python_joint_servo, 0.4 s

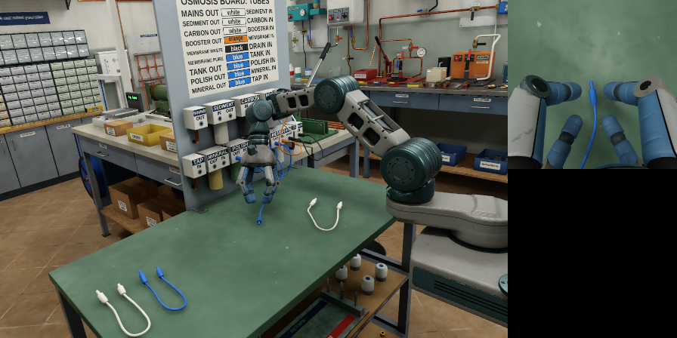R joints -18 18 45 67 -69 69 77, 604 204 76, -23 34 -91, 94 -16 -29, 44, tips 0 -32 158, 32 0 158, 0 32 158, -32 0 158. Torso joints 579. Base. Camera -134 903 538, 69 -64 -34, -70 -71 -8
arm.servo_j([-0.306, 0.313, 0.786, 1.167, -1.209, 1.205, 1.347])
arm.gripper.move(0.044)
arm.move_thumb(0.000, -0.032, 0.158)
arm.move_index(0.032, 0.000, 0.158)
arm.move_middle(0.000, 0.032, 0.158)
arm.move_ring(-0.032, 0.000, 0.158)
torso.move(0.579)
base.move(0.000, 0.000, 0.000)

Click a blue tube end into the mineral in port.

arm.servo_j([-0.316, 0.323, 0.911, 1.116, -1.171, 1.201, 1.167])
arm.gripper.move(0.029)
arm.move_thumb(0.000, -0.023, 0.156)
arm.move_index(0.021, 0.000, 0.155)
arm.move_middle(0.000, 0.022, 0.156)
arm.move_ring(-0.021, 0.000, 0.155)
